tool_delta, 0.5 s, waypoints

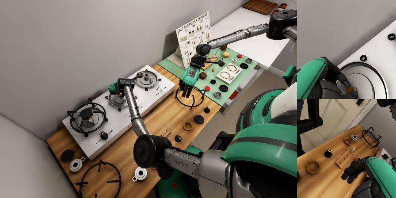R 223 606 491, 1 100 0, -51 1 -86, 40, tips 15 19 125, 24 74 126, 7 75 126, -10 41 66, -21 39 59. L -152 687 526, 0 100 0, 68 0 -73, 4, tips 23 -35 124, 15 -62 126, 7 -45 63, -9 -42 56, -22 -41 51. Base. Camera 790, 2 81 59, 100 -2 0

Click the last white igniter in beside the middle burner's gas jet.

R500500500500500500501t500500500i500500500m500500500r500500499l500500499 L501500500500500499509t495506500i500496500m500501505r499501506l500502505 B500500500
